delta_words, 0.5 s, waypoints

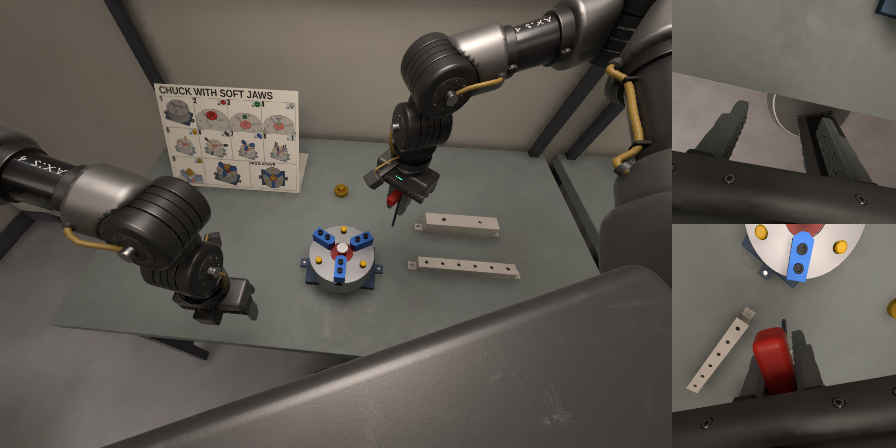R 134 477 375, 0 100 1, -73 0 69, 17. L -199 537 162, 0 100 0, 100 0 -9, 69. Base. Head -17 56. Camera 1510, 0 83 56, 100 0 0

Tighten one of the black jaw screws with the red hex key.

R left 84 up 5 near 23 ccw 16 close 17 L up 1 B500500500
